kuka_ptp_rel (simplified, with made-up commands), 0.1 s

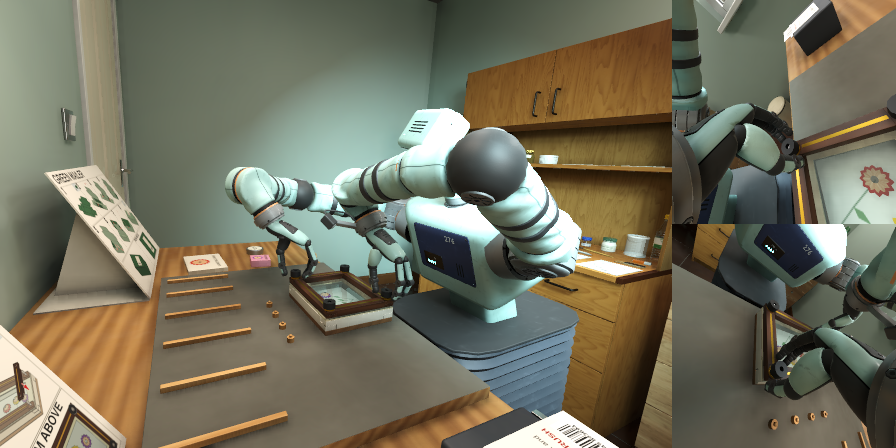R joints 113 44 -70 75 -87 119 53, 531 -43 896, 0 1 -100, -84 54 0, 31, tips 12 18 105, 20 61 105, 6 62 105. L joints 135 49 -91 115 -105 141 -29, 405 114 898, 1 0 -100, 43 -90 0, 31, tips 14 -17 105, 21 -61 106, 6 -60 106. Torso joints 86. Base. Camera 749 594 1131, -43 -88 -19, -90 43 5

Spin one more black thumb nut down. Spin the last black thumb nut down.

R: PTP_REL {A1 4.23, A2 -3.00, A3 -6.52, A4 -3.07, A5 -2.97, A6 7.34, A7 -17.31}
R: GRIP(34.8)
L: PTP_REL {A1 -4.56, A2 1.64, A3 4.18, A4 -1.40, A5 3.34, A6 -1.30, A7 11.11}
L: GRIP(34.4)
